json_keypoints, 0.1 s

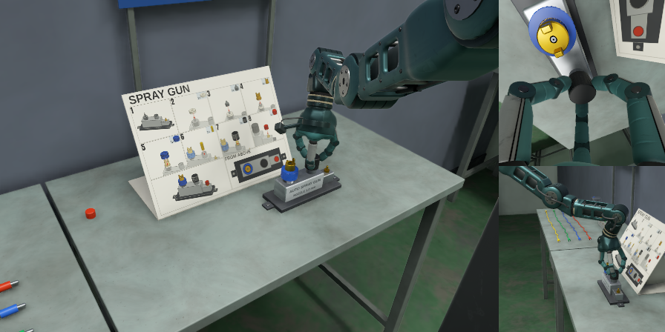R 605 -42 953, 21 -11 -97, 87 -43 24, 31, tips 0 -24 151, 20 12 152, -20 12 152. Base. Camera -253 303 1498, 83 -17 -54, -18 -98 4
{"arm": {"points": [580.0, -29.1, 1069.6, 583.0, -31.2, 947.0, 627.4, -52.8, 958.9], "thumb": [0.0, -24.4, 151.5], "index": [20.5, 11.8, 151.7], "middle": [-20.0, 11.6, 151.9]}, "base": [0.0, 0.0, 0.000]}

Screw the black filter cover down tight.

{"arm": {"points": [585.4, -19.5, 1070.2, 592.5, -27.8, 949.4, 616.4, -53.5, 957.9], "thumb": [0.0, -15.1, 147.8], "index": [9.3, 5.3, 146.5], "middle": [-7.6, 4.4, 145.7]}}
